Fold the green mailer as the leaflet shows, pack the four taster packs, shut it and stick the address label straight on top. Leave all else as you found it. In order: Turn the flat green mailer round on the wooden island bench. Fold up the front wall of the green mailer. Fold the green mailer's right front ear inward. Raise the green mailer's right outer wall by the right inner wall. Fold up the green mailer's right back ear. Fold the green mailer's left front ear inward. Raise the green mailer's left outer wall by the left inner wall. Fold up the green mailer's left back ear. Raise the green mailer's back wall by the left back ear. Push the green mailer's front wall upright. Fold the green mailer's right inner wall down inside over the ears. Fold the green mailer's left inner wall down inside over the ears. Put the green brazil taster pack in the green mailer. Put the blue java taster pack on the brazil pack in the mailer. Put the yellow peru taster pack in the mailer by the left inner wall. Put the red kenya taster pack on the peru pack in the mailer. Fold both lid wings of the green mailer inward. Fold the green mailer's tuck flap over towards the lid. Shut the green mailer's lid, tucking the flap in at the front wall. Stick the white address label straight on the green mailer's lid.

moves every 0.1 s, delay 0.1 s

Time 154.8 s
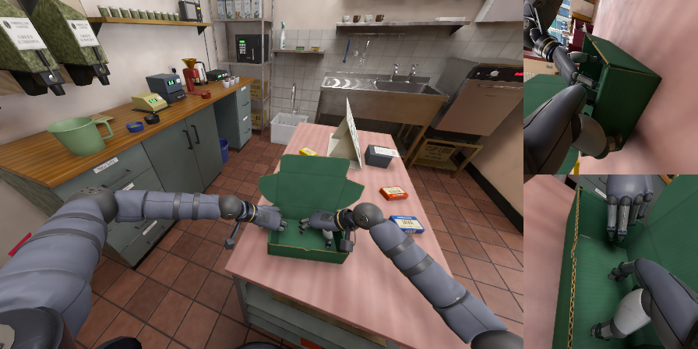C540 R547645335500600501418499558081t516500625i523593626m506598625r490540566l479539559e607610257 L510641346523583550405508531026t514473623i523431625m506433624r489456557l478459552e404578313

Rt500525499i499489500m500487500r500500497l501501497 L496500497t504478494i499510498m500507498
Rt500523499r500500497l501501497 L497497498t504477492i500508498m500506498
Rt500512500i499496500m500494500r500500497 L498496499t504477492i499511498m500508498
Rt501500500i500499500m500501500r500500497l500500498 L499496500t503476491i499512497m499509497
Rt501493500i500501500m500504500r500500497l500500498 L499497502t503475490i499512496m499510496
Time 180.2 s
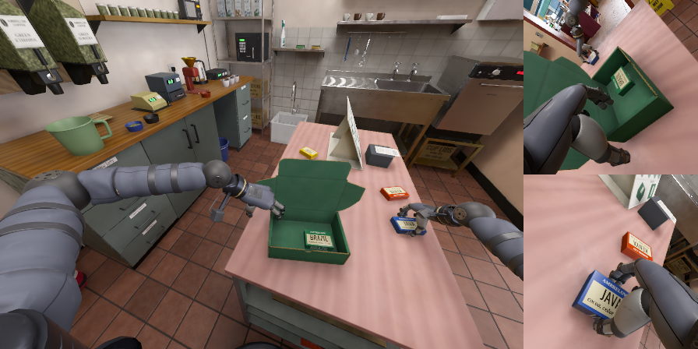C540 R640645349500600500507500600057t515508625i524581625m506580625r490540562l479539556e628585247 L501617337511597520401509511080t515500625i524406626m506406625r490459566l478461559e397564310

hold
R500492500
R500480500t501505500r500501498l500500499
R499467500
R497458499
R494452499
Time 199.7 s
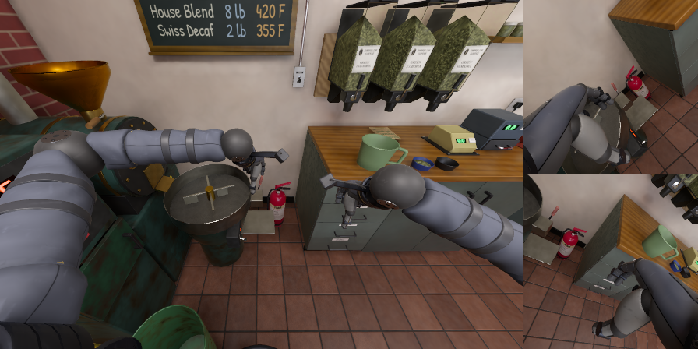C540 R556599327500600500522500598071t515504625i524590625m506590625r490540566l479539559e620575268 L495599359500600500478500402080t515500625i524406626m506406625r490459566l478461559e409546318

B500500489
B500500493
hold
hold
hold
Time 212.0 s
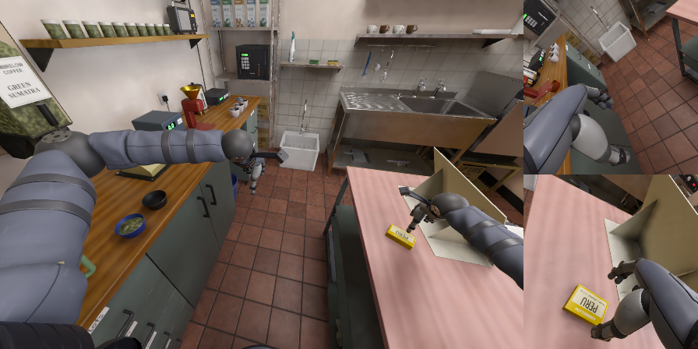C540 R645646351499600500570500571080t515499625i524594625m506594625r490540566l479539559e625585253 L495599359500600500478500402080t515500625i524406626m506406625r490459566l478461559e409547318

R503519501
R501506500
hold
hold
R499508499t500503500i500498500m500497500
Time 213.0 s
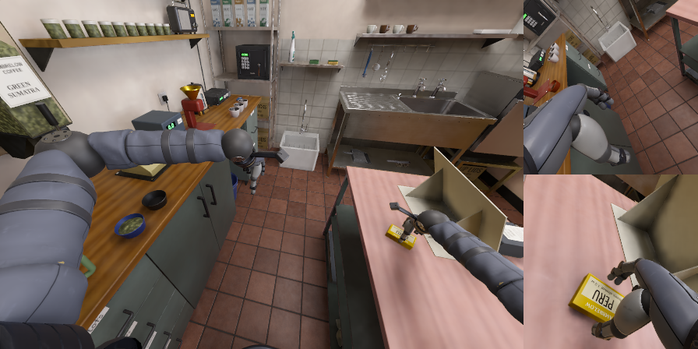C540 R647664351500600500571500570074t515502625i524591625m506592625r490540566l479539559e620592256 L495599359500600500478500402080t515500625i524406626m506406625r490459566l478461559e409547318

R500511500t500499500
hold
Ri500500499
hold
Rt500503500i500499500m500496500
Rt500504500i500494500m500495500
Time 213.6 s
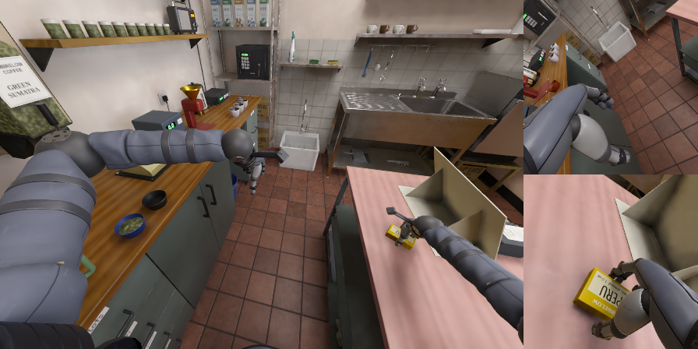C540 R647669351500600500571500570073t515502625i524591625m506591625r490540566l479539559e618594258 L495599359500600500478500402080t515500625i524406626m506406625r490459566l478461559e409547318

Rt500504500m500495500
Rt500504500m500495500
Rt500504500i500495500m500495500
Rt500504500i500495500m500495500
Rt500504500i500495500m500495500
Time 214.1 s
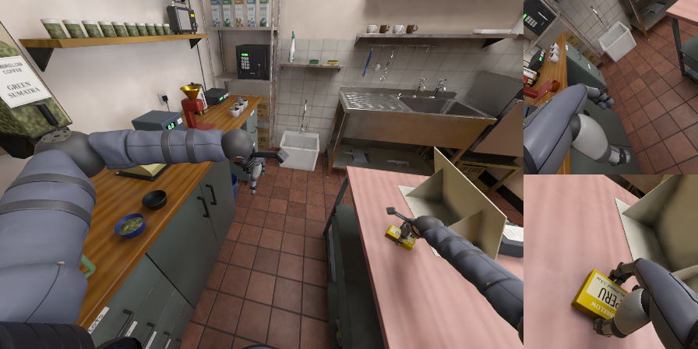C540 R647669351500600500571500570060t515508625i524583625m506583625r490540566l479539559e618594258 L495599359500600500478500402080t515500625i524406626m506406625r490459566l478461559e409547318

Rt500502500i500499500m500499500
Rt500506500i500498500m500499499r500500498l500501498
Rr500500497l501500497
Rt500506500m500497500l501500497
Ri499497500r500500497l501500498
Rm500496500r500500497l500501498
hold
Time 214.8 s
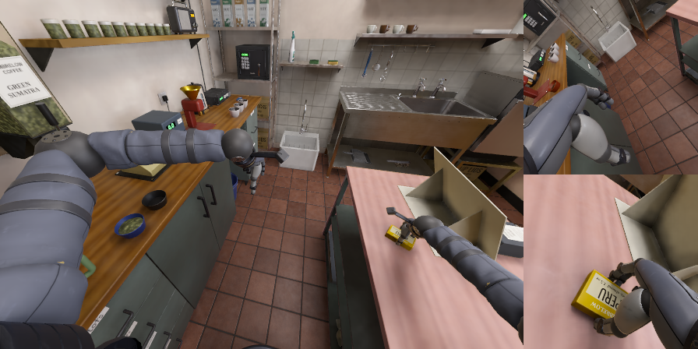C540 R647669351500600500571500570058t515509625i524582625m506582626r490540562l479539556e618594258 L495599359500600500478500402080t515500625i524406626m506406625r490459566l478461559e409547318

hold
R500488500r499501499l500501499
R500475500
R500464499
R499459498e515481490
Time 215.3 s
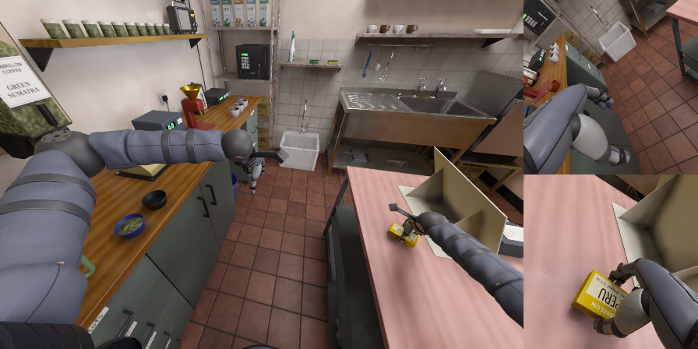C540 R647663351500600500571500570057t515509625i523582625m506582626r490541560l478541554e620592256 L495599359500600500478500402080t515500625i524406626m506406625r490459566l478461559e409547318

R499454497
R500451496
R500449495500499501500
R499448495
R499449494
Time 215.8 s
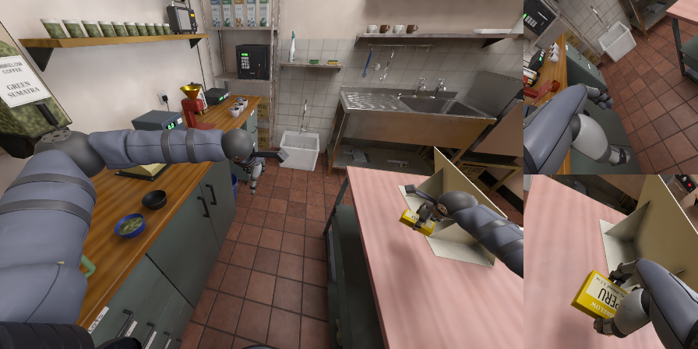C540 R647637349500600501571500571057t515509625i523582625m506581626r490541560l478541554e628582251 L495599359500600500478500402080t515500625i524406626m506406625r490459566l478461559e409547318

R499449493500499500500
R499451487500498500500e510479488
R499453481499498500500
R499457473499497500500
R498461467500496500500
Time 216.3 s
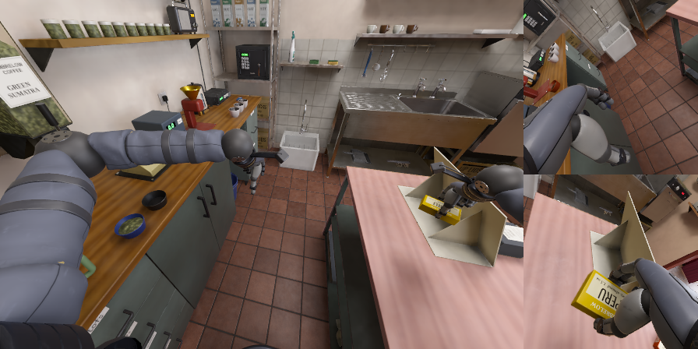C540 R646611342500600500569500573057t515509625i523582625m506581626r490541560l478541554e633572244 L495599359500600500478500402080t515500625i524406626m506406625r490459566l478461559e409547318

R497465462500496500500
R497468459500496501500
R497468460500496501500
R497468463499496501500
R498469472499496500500
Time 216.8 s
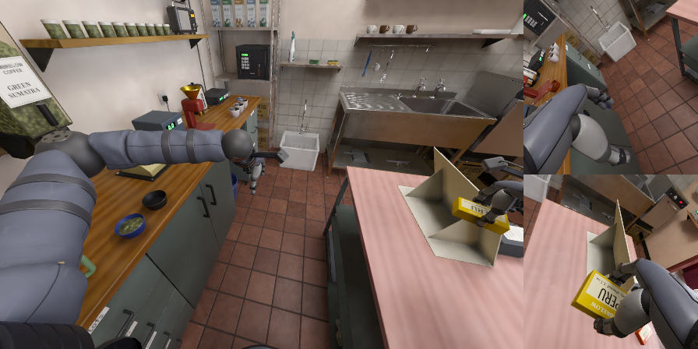C540 R645592321500600501563499577057t515509625i523582625m506581626r490541560l478541554e638563225 L495599359500600500478500402080t515500625i524406626m506406625r490459566l478461559e409547318

R499473482
R500484492500499501500
hold
R500500500
hold
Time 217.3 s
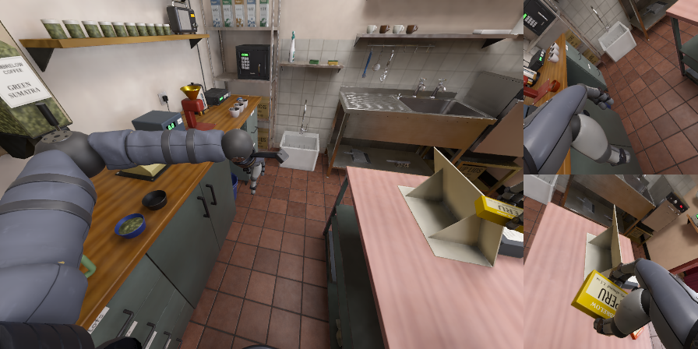C540 R645583314500600500561500579057t515509625i523582625m506581626r490541560l478541554e638559217 L495599359500600500478500402080t515500625i524406626m506406625r490459566l478461559e409547318

hold
B491500502
B476500506
B460500510
B451499513
B449499514
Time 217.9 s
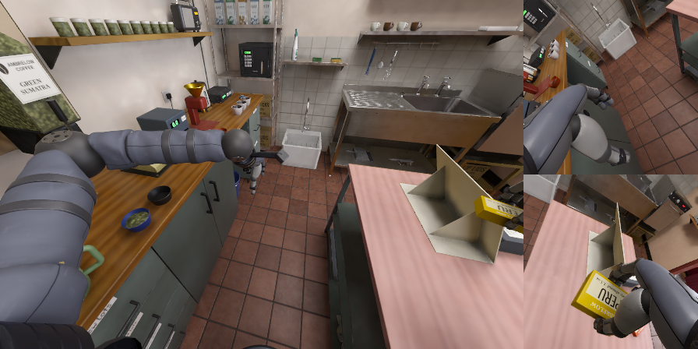C540 R644584314499600499561501579057t515509625i523582625m506581626r490541560l478541554e638559215 L494600358500600499478499402080t515500625i524406626m506406625r490459566l478461559e408546315

B453499512
B465500507
B481500504
B494500503
B497500507
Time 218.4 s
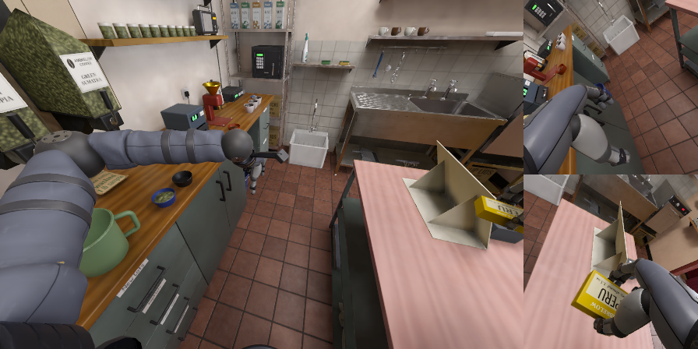C540 R645583315500600501561499579057t515509625i523582625m506581626r490541560l478541554e639559219 L495598360500600501478501402080t515500625i524406626m506406625r490459566l478461559e410547319

B494500514
B489500521
R497497497 L497498496 B485500527
B481499532
B477499538
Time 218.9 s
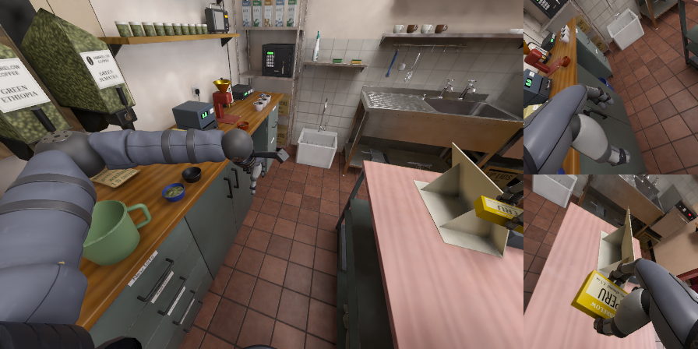C540 R645583314500600500561500579057t515509625i523582625m506581626r490541560l478541554e638559218 L495599359500600500478500402080t515500625i524406626m506406625r490459566l478461559e409547318

B474499543
L499499499 B471499548
B468498555
R499498499 B466498560
L498499499 B463498563
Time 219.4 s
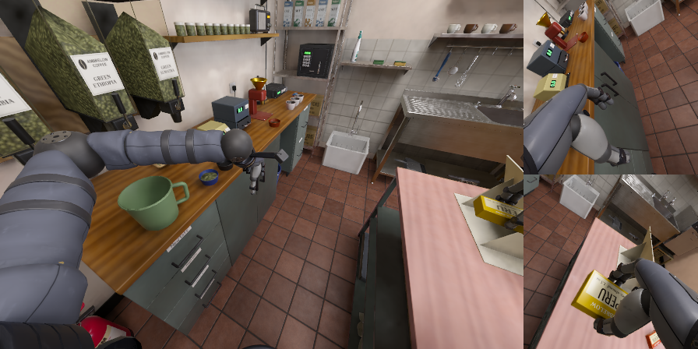C540 R644584315500600500561500579057t515509625i523582625m506581626r490541560l478541554e638559218 L494599359500600500478500402080t515500625i524406626m506406625r490459566l478461559e409547317

L499500500 B460498566
R500500499 B458497572
B456497576
B454497578
Ri501498500r500501499 B453496580
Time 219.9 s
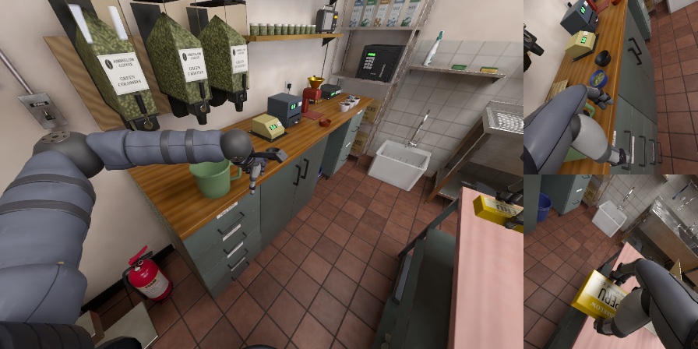C540 R644583315500600500561500579057t515509625i523582625m506581626r490541560l478541554e638559218 L494599359500600500478500402080t515500625i524406626m506406625r490459566l478461559e409547317

R500500500 B452496583
R500500500 B451496583
B451496582
B451496584
B450495584
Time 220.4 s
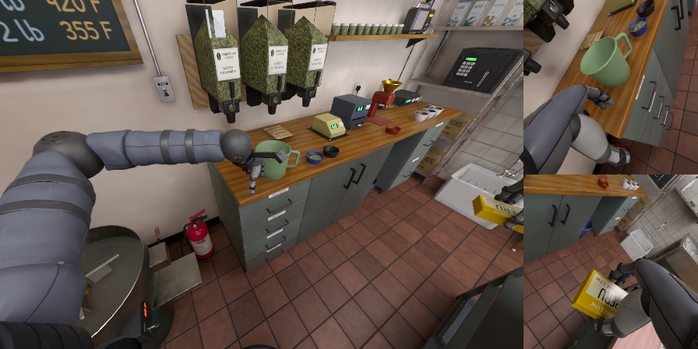C540 R644583315500600500561500579057t515509625i524582625m506582626r490542559l478541554e639559218 L494599359500600500478500402080t515500625i524406626m506406625r490459566l478461559e409547317

B450495584
B451496582
B453496579
B454496579
B455496577
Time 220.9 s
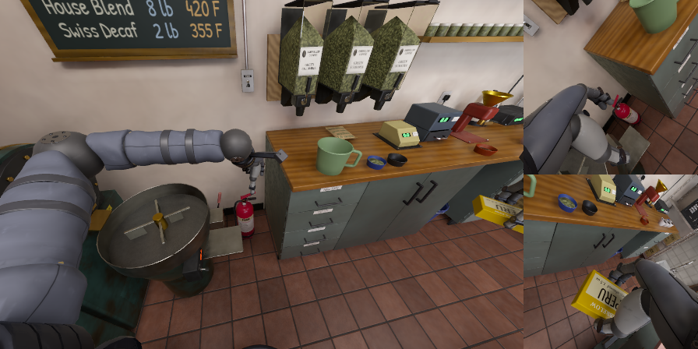C540 R644583315500600500561500579057t515509625i524582625m506582626r490542559l478541554e639559218 L494599359500600500478500402080t515500625i524406626m506406625r490459566l478461559e409547317

B456496572
B459496569
B461497565
B464497560
B466497556
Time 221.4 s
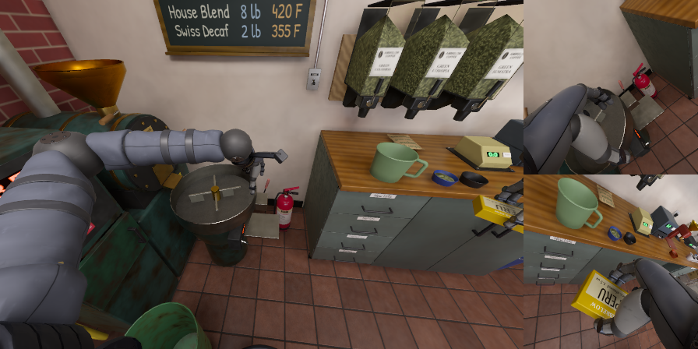C540 R644583315500600500561500579057t515509625i524582625m506582626r490542559l478541554e639559219 L494599359500600500478500402080t515500625i524406626m506406625r490459566l478461559e409547318

R501500500 B469497551
B472498544
R501500499 L501500500 B476498537
B479498532
B482498526
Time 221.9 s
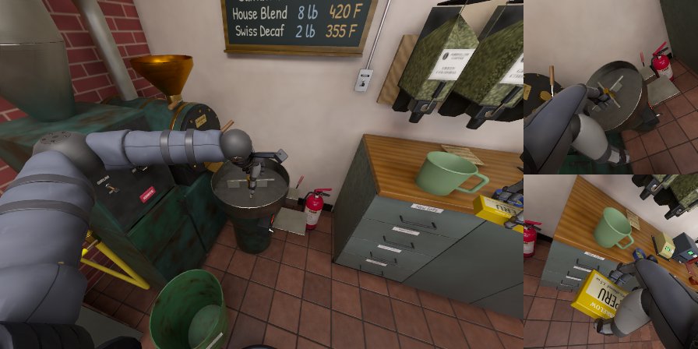C540 R645583315500600500561500579057t515509625i524582625m506581626r490542559l478541554e639559218 L494599359500600500478500402080t515500625i524406626m506406625r490459566l478461559e409547318

R501500500 B486499520
B490499514
R501500499 L502500501 B494499510
L502500501 B497499505
B496499500
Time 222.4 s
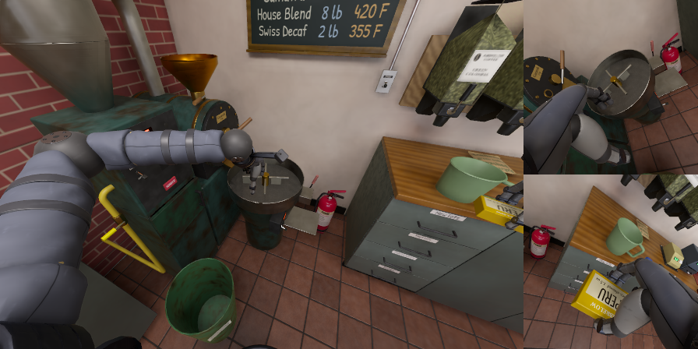C540 R645583314500600500561500579057t515509625i524582625m506581626r490542559l478541554e639559218 L495599359500600500478501402080t515500625i524406626m506406625r490459566l478461559e409547318

B490499494
Rt501506500 B481499485
B471500474
B463501462
R502498494 L501498495 B456502453
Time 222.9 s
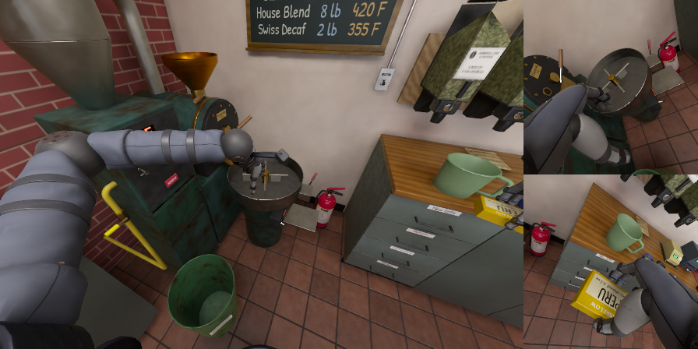C540 R645584314500600500561500579057t516509625i524582625m506582626r490542559l478541554e639559216 L495599359500600500478500402080t515500625i524406626m506406625r490459566l478461559e409547316

L502499497 B449503449
L501500499 B443503445
L499499499 B438504444
B434505441
B431505440
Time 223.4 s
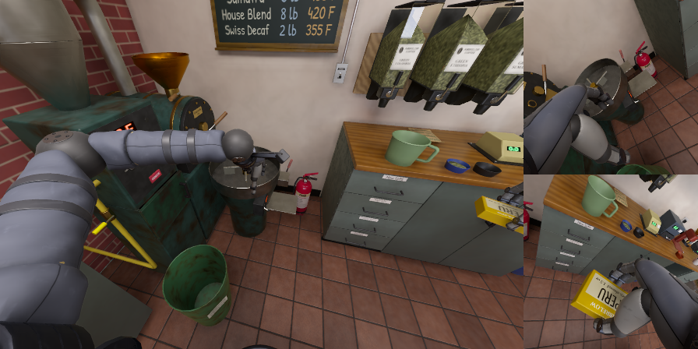C540 R645584314499600500561500579057t516509625i524582625m506581626r490542559l478541554e638559217 L495599359500600500478500402080t515500625i524406626m506406625r490459566l478461559e409547317

B429506441
B429506442
B430506444
B432505449
B435505453
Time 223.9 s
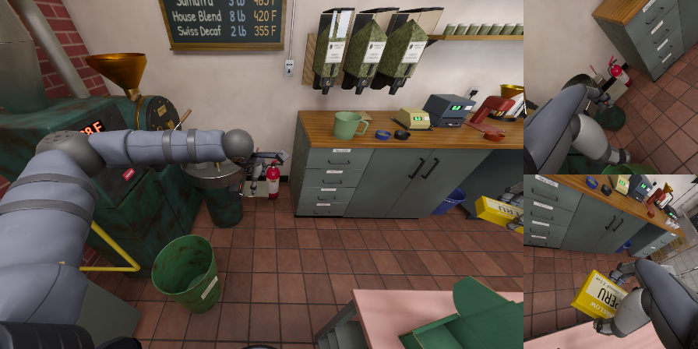C540 R645583314499600500561500579057t516509625i524582625m506581626r490542559l478541554e638559217 L495599359500600500478500402080t515500625i524406626m506406625r490459566l478461559e409547318

B440504456
B445504460
R499500502 B451503466
B458503472
B467502478
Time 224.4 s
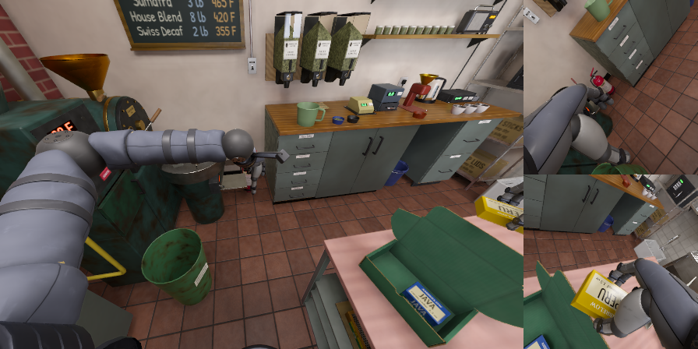C540 R645583314500600501561500579057t516509625i524582625m506581626r490542559l478541554e638559218 L495599359500600501478501402080t515500625i524406626m506406625r490459566l478461559e409547319

R499500503 L498501502 B475502484
R499501505 B484502491
B493502496
hold
hold
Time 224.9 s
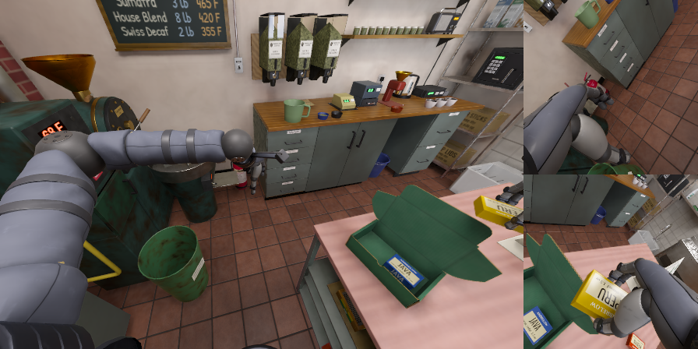C540 R645583315500600501561500579057t516509625i524582625m506581626r490542559l478541554e638559219 L495599359500600501478501402080t515500625i524406626m506406625r490459566l478461559e409547319

hold
R500499498
hold
hold
hold
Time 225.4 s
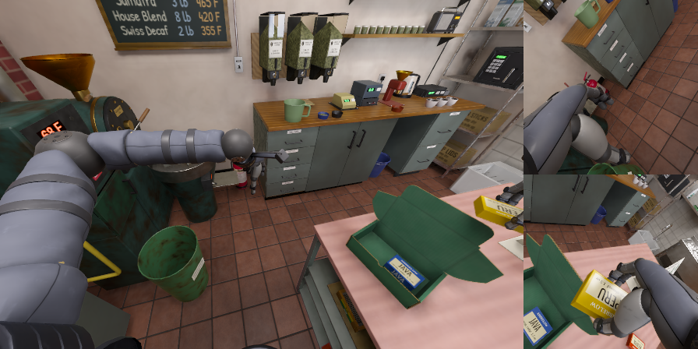C540 R645583314500600500561500579057t516509625i524582625m506581626r490542559l478541554e638559218 L495599359500600500478500402080t515500625i524406626m506406625r490459566l478461559e409547318

hold
hold
B500500500
B504500496
B510500489
